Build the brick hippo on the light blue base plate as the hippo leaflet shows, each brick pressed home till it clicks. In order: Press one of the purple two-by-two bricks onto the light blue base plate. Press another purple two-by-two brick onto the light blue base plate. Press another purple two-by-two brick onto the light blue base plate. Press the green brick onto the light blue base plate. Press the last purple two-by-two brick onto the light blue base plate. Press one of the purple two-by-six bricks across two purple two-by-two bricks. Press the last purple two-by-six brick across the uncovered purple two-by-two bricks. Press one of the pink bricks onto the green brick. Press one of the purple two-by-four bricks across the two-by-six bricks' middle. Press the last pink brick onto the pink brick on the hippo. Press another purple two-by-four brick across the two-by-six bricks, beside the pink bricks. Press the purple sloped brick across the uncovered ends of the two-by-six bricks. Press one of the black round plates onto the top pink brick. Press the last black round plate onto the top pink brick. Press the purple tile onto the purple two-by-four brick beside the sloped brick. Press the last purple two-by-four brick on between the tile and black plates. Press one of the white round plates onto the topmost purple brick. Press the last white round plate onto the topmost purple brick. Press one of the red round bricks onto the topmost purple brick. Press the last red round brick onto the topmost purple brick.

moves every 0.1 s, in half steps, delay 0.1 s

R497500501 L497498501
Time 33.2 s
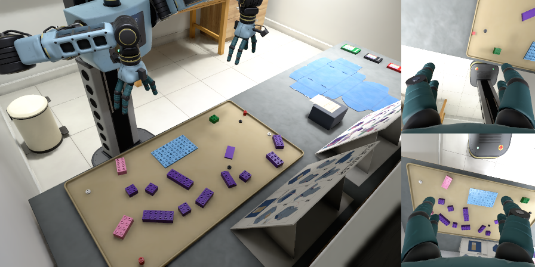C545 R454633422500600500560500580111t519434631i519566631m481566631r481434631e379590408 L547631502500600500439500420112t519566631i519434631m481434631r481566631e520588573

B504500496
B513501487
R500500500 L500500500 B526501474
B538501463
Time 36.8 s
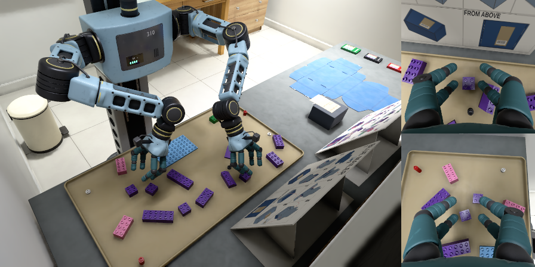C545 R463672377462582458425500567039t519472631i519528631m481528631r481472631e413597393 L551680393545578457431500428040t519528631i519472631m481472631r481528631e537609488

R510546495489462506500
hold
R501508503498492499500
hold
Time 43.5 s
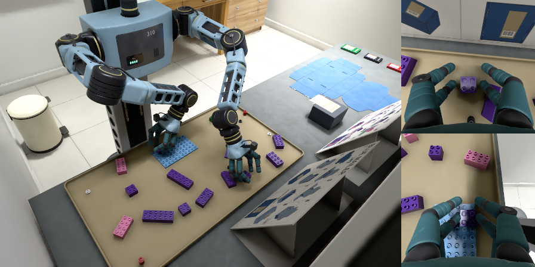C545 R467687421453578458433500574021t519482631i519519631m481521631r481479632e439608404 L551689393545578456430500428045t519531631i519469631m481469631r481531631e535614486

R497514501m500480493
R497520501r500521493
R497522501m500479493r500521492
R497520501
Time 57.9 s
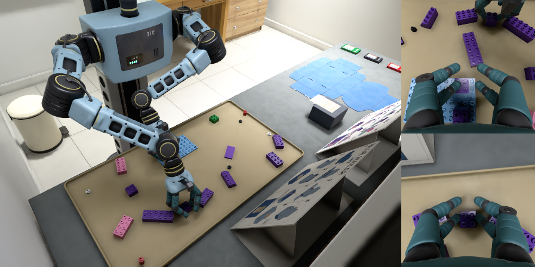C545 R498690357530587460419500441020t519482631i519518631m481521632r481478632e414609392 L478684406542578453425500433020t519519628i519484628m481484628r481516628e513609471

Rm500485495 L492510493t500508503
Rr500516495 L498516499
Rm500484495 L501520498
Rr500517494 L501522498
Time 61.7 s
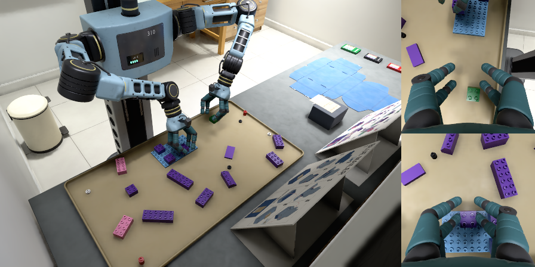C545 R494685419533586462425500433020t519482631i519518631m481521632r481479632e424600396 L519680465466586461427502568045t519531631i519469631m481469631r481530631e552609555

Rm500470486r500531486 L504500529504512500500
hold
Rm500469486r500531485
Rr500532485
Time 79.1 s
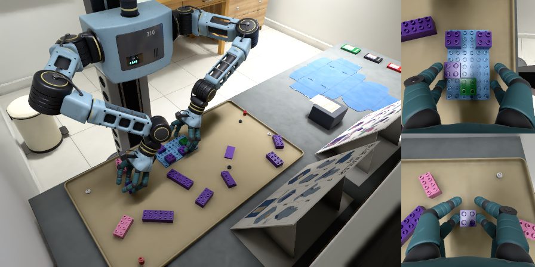C545 R448683374453578458434500575021t519482631i519519631m481521632r481478632e406605391 L489689431463587467433500574098t519558631i519443632m481444632r481556632e550612508

R552444544499420502500 L512452507i500498500
R556458559497412501500r500515495 L547448523497498501500
R558472572500408500500m500485495r500516495 L588458539497494503500
R560486593500408500500e513474510 L623476548496490505500e531500613
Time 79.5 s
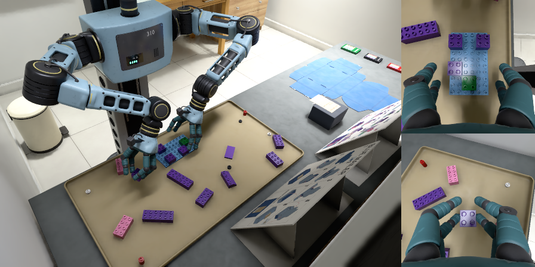C545 R456673380472578443410500544021t519482631i519519631m481521632r481478632e405598392 L491684431463587466433500574109t519562631i519437631m481438631r481562631e551610511

R562500610500406500500m500484494r500517494 L638488548495486507500
R563516630500408500500 L626496530493486506500
R562530647500406500500m500483494r500518494 L600498507493486506500
R562542664502408501500 L561500470494486504500
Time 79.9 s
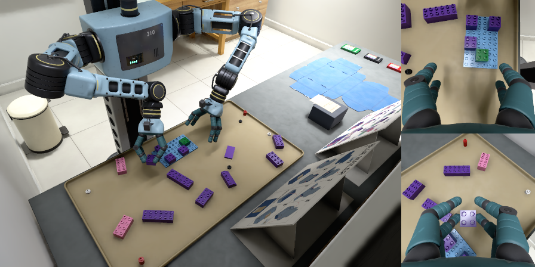C545 R467672395504577436400500494021t519482631i519519631m481521631r481478632e408595393 L511680438462584461428500570109t519562631i519437631m481438631r481562631e555611528

R559546672503410499500r500519494 L521500435494484504500
R552542658503422499500m500482494r500519493e596520534 L475498394494484504500
R539534629503436499500r500520493 L435498358491484505500e474500365
R525520585503458499500 L394498323491484505500e447500322
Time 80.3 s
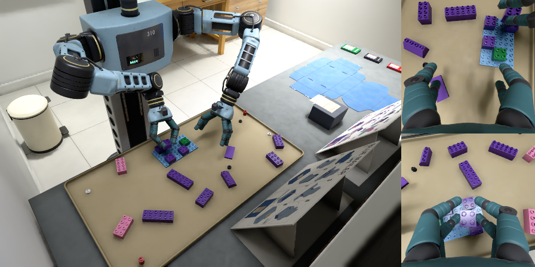C545 R478679421532577445415499448021t519482631i519519631m481521631r481479632e423598397 L518680430463582456423500564109t519562631i519437631m481438631r481562631e555613525

R510512545m500481493r500521493 L365498303492484503500
Rm500480493 L360498314492486503500
Rr500521492 L377496344493490502500
Rr500522492 L415496400493492502500
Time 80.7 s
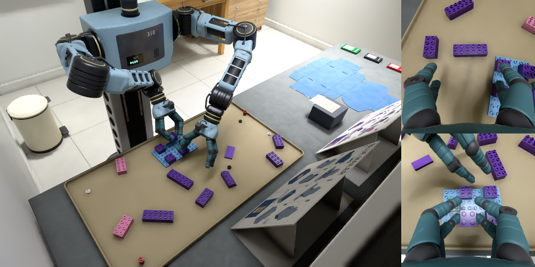C545 R482682431542577453426499433021t519482631i519519631m481521631r481479632e430599400 L501681401465580451418499557109t519562631i519437631m481438631r481562631e544613497

Rm500479493 L453496449
Rm500479492
Rm500478492r500523491
hold
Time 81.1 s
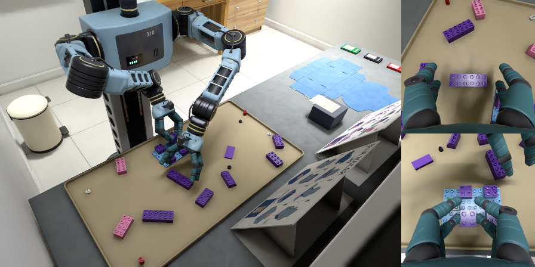C545 R482682432542578453426500433021t519482631i519519631m481521632r481479632e430599400 L490680389466578448416500555109t519562631i519437631m481438631r481562631e535615486

Rm500477491
Rr500524490 L497498501
Rm500476491
hold
Rm500475490r500525490
hold
Rm500474490
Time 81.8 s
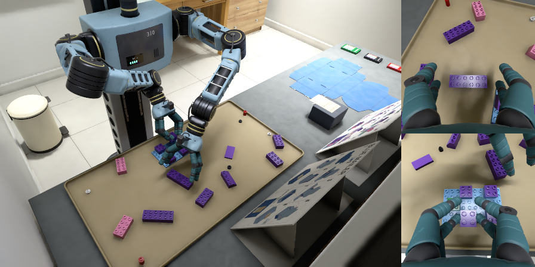C545 R482682432542578453426500433021t519482631i519519631m481521632r481479632e429599400 L490680388466578447416500555109t519562631i519437631m481438631r481562631e535615486

Rr500526489
Rm500474489
R501500503m500473489 L499508502
R503502503500498500500r500527488 L499524502500502500500
R505508504 L499538502
R503516503m500472488 L499546504
R501522503r500528488 L499542502
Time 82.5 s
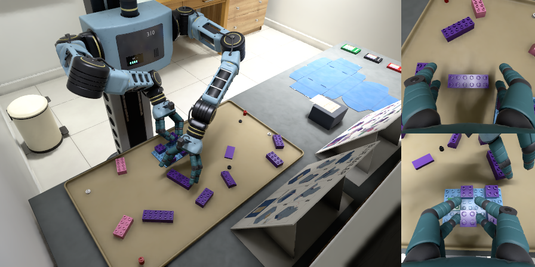C545 R482682432542578453426500433021t519482631i519519631m481521632r481479632e430599400 L490684388465578448417500555109t519562631i519437631m481438631r481562631e535617486

R501524503m500471488 L499534504
R501522503m500471487r500529487 L497520501
R501518503
R501512503m500470487
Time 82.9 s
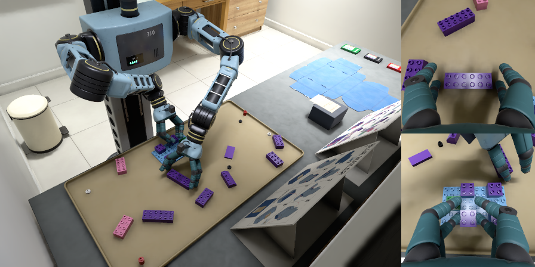C545 R483686432542578453426500432021t519482631i519519631m481521632r481479632e431602400 L490689388465578448417500555109t519562631i519437631m481438631r481562631e534620485

L499500502
R499506502m500470486r500530486
R500506500m500469486
R499510502
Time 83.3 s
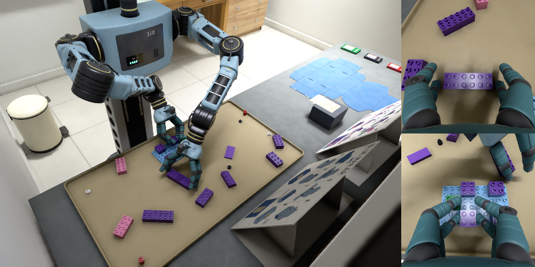C545 R483688432543578453426500432021t519482631i519519631m481521632r481479632e432603400 L490690388465578448417500555109t519562631i519437631m481438631r481562631e534621485

R499514502r500531485
R499518502m500468485
R500520500
R497520501r500531485
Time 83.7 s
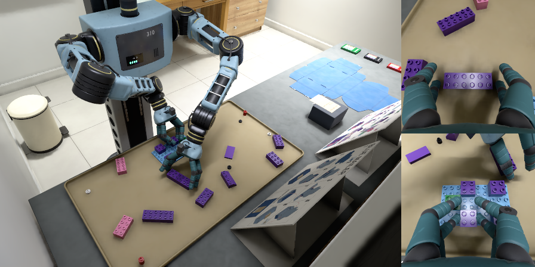C545 R483689432543578453426500432021t519482631i519519631m481521632r481480631e432604400 L490690388465578448417500555109t519562631i519437631m481438631r481562631e534621485

Rm500467484r500532485
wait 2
Rm500466484
Rm500466483
R500514500t500493500i500506500m500471486r500527487 Lt500494500i500506500m500505500r500495500
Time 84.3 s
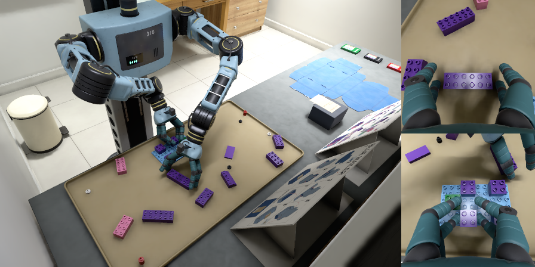C545 R483689432543578453426500432021t519482631i519519631m481521631r481480631e432604400 L490690389465578448417500555109t519562631i519437631m481438631r481562631e534621485

R500506500t500485500i500515500m500481490r500517491 L500500500t500488500i500512500m500511500r500489500
R498498499m500483491r500515492 L500502500t500488500m500511500r500489500
R497496501m500485492r500513493 L499502502t500489500i500511500m500510500r500489500
Rt500496500m500487494r500511495 Lt500495500i500504500m500498500r500502500
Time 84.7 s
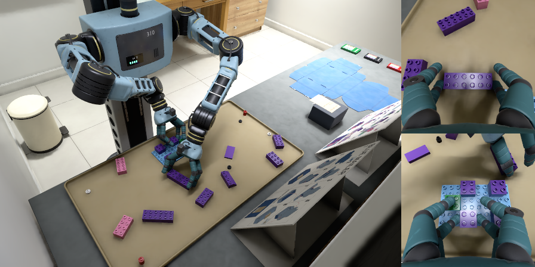C545 R483689432542578454426500432046t519468631i519531631m481521630r481479630e432604400 L490690388465578448417500555087t519551631i519447631m481446631r481555631e533621485

Rm500489495r500509496 Lt500496500i500504500m500497500r500502500
Rm500492496r500507497 Lt500498500i500504500
Rm500494497r500505498 Lt500493500i500510500m500513501r500487501
Rm500497499r500503499 Lt500483499i500525498m500530500r500471500
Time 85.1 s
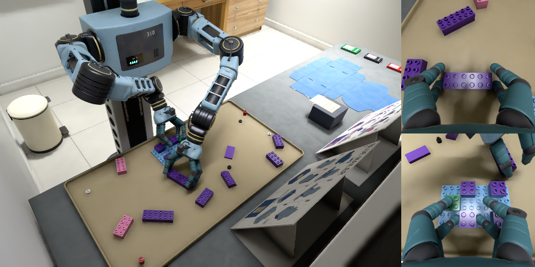C545 R483689432543578454426500432051t519466631i519533631m481521628r481478629e432604400 L490690389465578448417500555078t519546631i519452631m481443631r481556631e534621485

Rm500499500r500501500 Lt500499500i500501500m500501500r500499500
Rm500501501r500499500 Lt500493500i500511500m500516502r500484502
Rm500503501r500497501 Lt500510501i500488500m500509500r500491500
Rm500505501r500495501 Lt500507500m500511499r500489499
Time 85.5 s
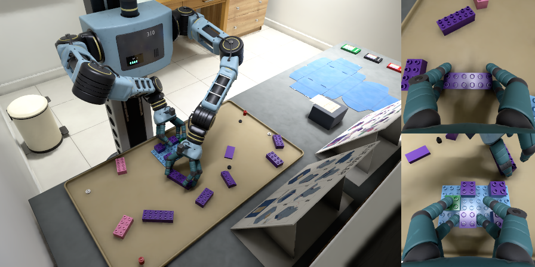C545 R483689432543578454426500432051t519466631i519533631m481523629r481476629e432604400 L490690389465578448417500555058t519538631i519464632m481446632r481554631e534621485

Rm500507502r500493502 Lm500513499r500488499
Rm500509502r500492502 Lm500514499r500486499
Rm500508501 Lm500515500r500484500
R499498502r500496501 Lm500517500r500483501
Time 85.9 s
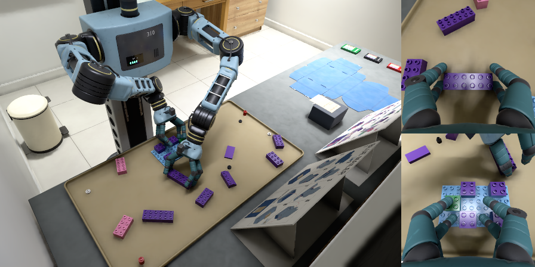C545 R483689432543578454426500432051t519466631i519533631m481530631r481470631e432604400 L490690389465578448417500555074t519546631i519455631m481447630r481554629e534621485

Rm500503500 Lm500518501r500481501
Lm500520501r500480501
Lm500521501r500479501
Lm500523501r500477501
R500494500 Lm500524501r500476501
R498468499 Lm500525501r500474501
R495436496500506500500 Lm500527501r500473501
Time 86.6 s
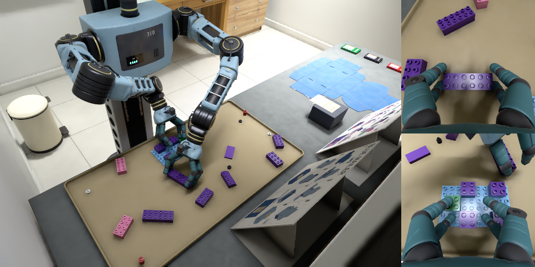C545 R483689432542578454426500432051t519466631i519533631m481534631r481467632e432604400 L490690389465578448417500555075t519546631i519455631m481447630r481553629e534621485

R479414477501522503500 Lm500528500r500472500
R460408454503544503500e443446482 Lm500530500r500470500
R441412432505564504500e429452478 Lm500531500r500469500
R430418416507578505500e419460477 Lm500533499r500468499
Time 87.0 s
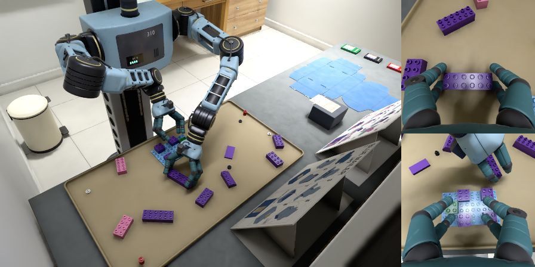C545 R480678429538578451420500439051t519466631i519534631m481534631r481467632e426597398 L490690389465578448417500555075t519546631i519455631m481447630r481553630e534621485

R422426409507586503500 Lm500534499r500466499
R419432406507588503500 L499494502m500535498r500465498
R417440405507590503500 L499468504m500536498r500464498
R417446405507590503500 L497440507500494500500m500538498r500463498
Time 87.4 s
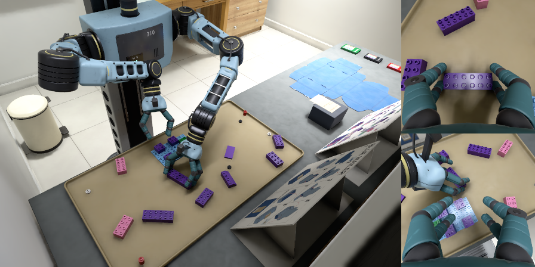C545 R468665415513581443402501478051t519466631i519534631m481534631r481467632e413592395 L490690389465578448417500555075t519546631i519455631m481447630r481552630e534621485

R416454407508590501500 L491426522500476500500m500539497r500461497e510412508
R416460409509590499500e414504494 L483428543500456500500m500540497r500460497e505384510
R415470411507590498500 L475444563503438499500m500541496r500459496e498388510
R418476414507588498500 L470458576502424501500m500542495r500458496
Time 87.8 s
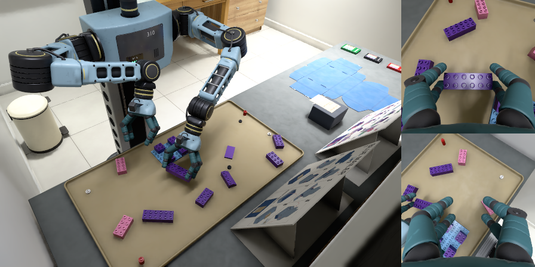C545 R455658400486584448403500526051t519466631i519534631m481534631r481467632e398592393 L489681391471578444412501547075t519546631i519454631m481447630r481552630e535610486

R429484425505576498500 L468472582500416500500m500544495r500457495
R442492439503562499500 L469484584497410501500m500545494r500455495
R462496461501540498500 L469496584496408500500m500546494r500454494
R479498481500522500500 L468506586496408500500m500547493r500453493
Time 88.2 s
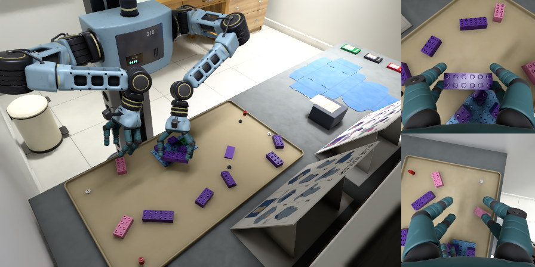C545 R442655388468587462423500564051t519466631i519534631m481534631r481467632e386594393 L485676403497579438400500506075t519546631i519454631m481448630r481552630e535600487

L468518586498408499500m500548493r500452493e444524446
L467526588498408499500
L472526577501420498500m500549493
L476522566501434498500
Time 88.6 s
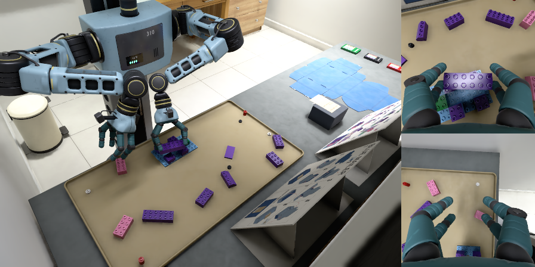C545 R440655385465587465430500571051t519466631i519534631m481534631r481467632e385595393 L481678416526578443410499457075t519546631i519454631m481448630r481552630e528603481

L485516544501458498500
hold
L496504511
hold
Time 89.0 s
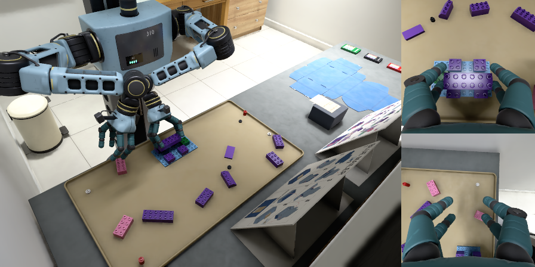C545 R440655385464587465430500571051t519466631i519534631m481534631r481467632e385595393 L478681424542578453426500433075t519546631i519454631m481448630r481552630e521608475

hold
hold
hold
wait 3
R517498483497490501500t500496500i500505500m500505500r500495500 L500500506
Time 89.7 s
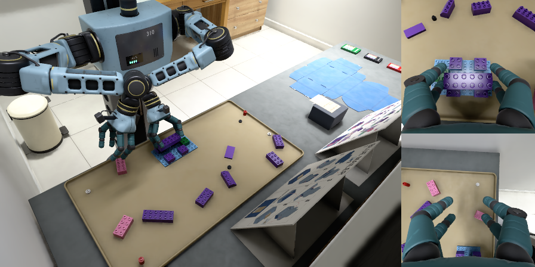C545 R440655385464587465430500571051t519466631i519534631m481534631r481467632e385595393 L478681425543578453426500432075t519546631i519454631m481448630r481552630e521608475

R538500463495476502500t500484500i500517500m500517500r500483500 L499504508500502500500
R567512434491458505500t500472499i500528500m500528500r500471499 L499508508
R590528413491444507500t500477500i500525500m500525500 L500510504
R605556397489434506500t500485499r500483499e569514493 L501508503
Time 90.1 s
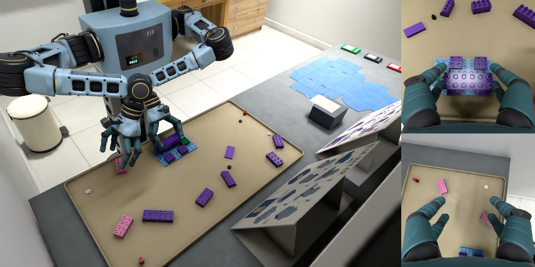C545 R446656378468585459421500561088t519447632i519551632m481551632r481449632e388594393 L478682426542578453426500433075t519546631i519454631m481448630r481552630e521608475

R610580391487430506500e569524493 L499506502
R612598389484428502500t500498500e567534494 L499506502
R609604392483428500500 L499508502
R595592406485436500500 L499512502
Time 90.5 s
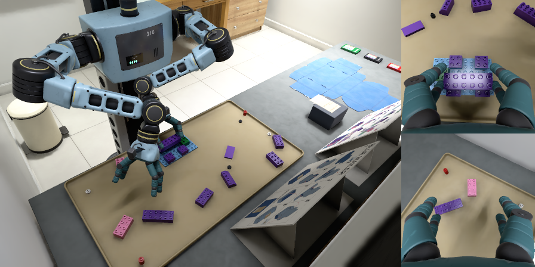C545 R463668360482582445404499529109t519437631i519562631m481563631r481437631e399597391 L478683425542578453426500433075t519546631i519454631m481448630r481552630e520609475

R574574426487448499500 L499514504
R548546454492466499500 L500518504
R526524478494480498500 L501520503
L501516503500500500500
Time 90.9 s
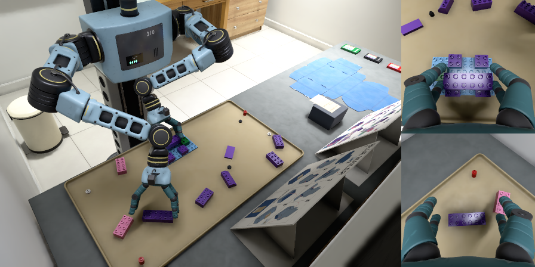C545 R475679348497578438400499503109t519437631i519563631m481563631r481437631e407604391 L478684425542577453425500433075t519546631i519454631m481448630r481552630e520610475

hold
hold
hold
hold
R499514502 L501506503t500507500i500492500m500542497r500458497
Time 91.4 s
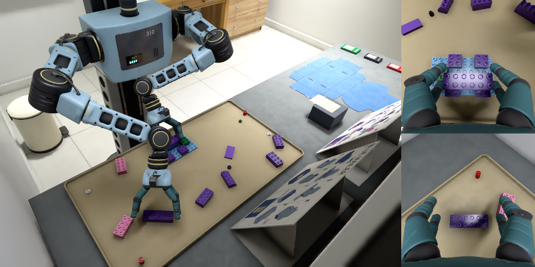C545 R476680348500578437400500500109t519437631i519563631m481563631r481437631e407605391 L478684425542578453425500433075t519546631i519454631m481448630r481552630e520610475

R497532501 L501500503t500519500i500480500m500531506r500469506
R497544501 L501498503t500517500m500526507r500473507
R497546501 Lt500513500m500523508r500477508
R499538502 Lm500521506r500480506
